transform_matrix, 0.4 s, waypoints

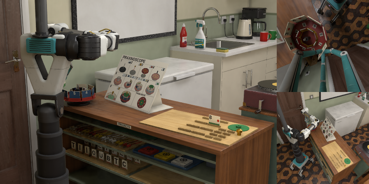R 555 164 971, -1 0 -100, -14 99 0, 0, tips 0 -8 199, 5 3 199, -4 3 199. Base. Camera -1827 -903 1543, 94 24 -25, 24 -97 0
matrix: -0.991 -0.136 -0.010 0.555 -0.136 0.991 -0.004 0.164 0.010 -0.003 -1.000 0.971; gripper: 0.000; thumb: 0.000 -0.008 0.199; index: 0.005 0.003 0.199; middle: -0.004 0.003 0.199
base: 0.000 0.000 0.000

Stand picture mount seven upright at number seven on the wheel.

matrix: -0.989 -0.146 0.001 0.556 -0.146 0.989 0.007 0.169 -0.002 0.007 -1.000 0.935; gripper: 0.004; thumb: 0.000 0.004 0.194; index: -0.009 -0.005 0.192; middle: 0.009 -0.007 0.193
base: 0.000 -0.001 0.001
